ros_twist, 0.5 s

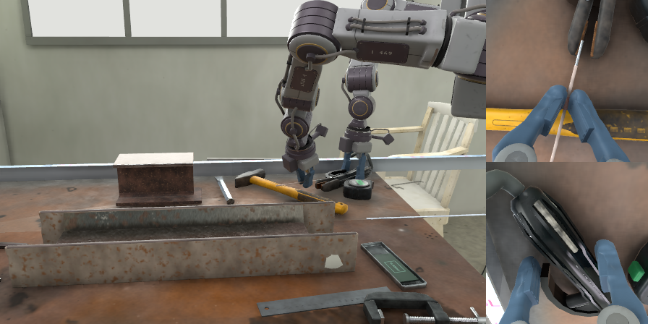R 296 -139 26, 5 5 -100, -73 68 0, 51. L 379 20 42, -2 -41 -91, -83 52 -21, 2. Base. Camera 75 1022 423, 41 -86 -31, -90 -43 0

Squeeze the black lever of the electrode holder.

right_twist: {linear: {x: 0.000, y: 0.001, z: -0.002}, angular: {x: 0.00, y: 0.00, z: -0.02}}
right_gripper: {position: 0.041}
left_twist: {linear: {x: 0.021, y: 0.036, z: 0.037}, angular: {x: 0.00, y: 0.00, z: 0.00}}
left_gripper: {position: 0.001}
cmd_vel: {linear: {x: 0.000, y: 0.000}, angular: {z: 0.000}}
